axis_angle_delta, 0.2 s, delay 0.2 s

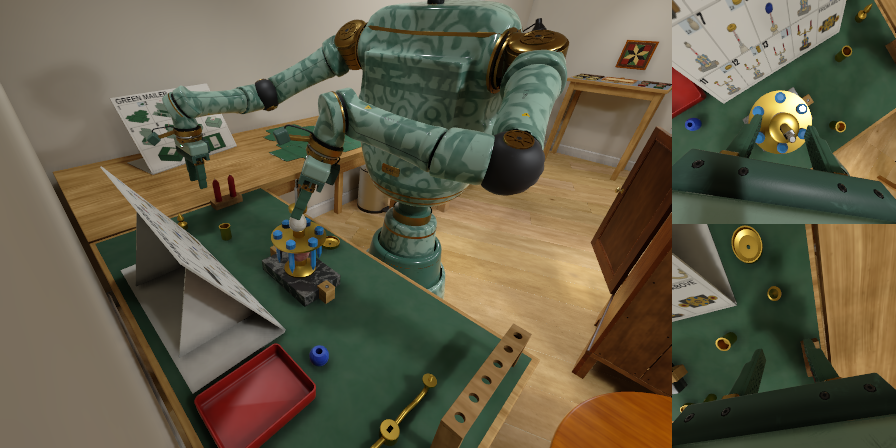R 526 -397 134, 2 -1 -100, 0 -100 1, 54. L 469 5 204, 27 -27 -92, -71 -70 0, 60. Base. Camera 830 487 546, -59 -60 -54, -73 69 3

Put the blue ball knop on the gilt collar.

right position: 0.0 0.0 0.0
left position: -1.0 1.9 3.2; rotation: 0.38 0.32 0.87 1.9; gripper: 6.4
base: 0.0 0.0 0.0
